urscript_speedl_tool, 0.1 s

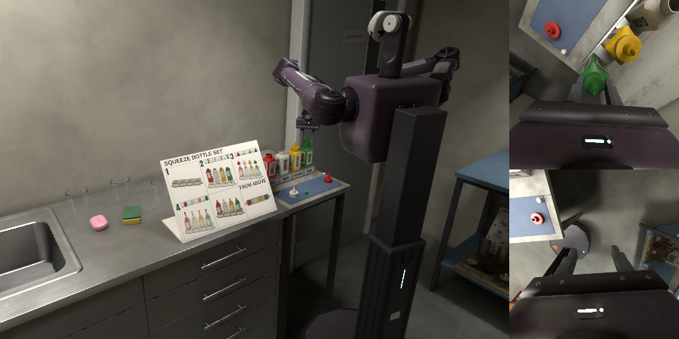R 550 544 1687, 0 100 0, 79 0 61, 64. L 265 586 1718, 1 100 0, -96 1 27, 38. Base. Camera 751, 1 39 92, 100 -1 0

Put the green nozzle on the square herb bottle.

speedl(in_tool([0.000, 0.000, 0.000, 0.00, 0.00, 0.00]), a=5) # right
rq_move(106) # right
speedl(in_tool([0.008, 0.002, 0.023, 0.00, 0.00, 0.00]), a=5) # left
rq_move(190) # left
set_base([0.000, 0.000, 0.00])
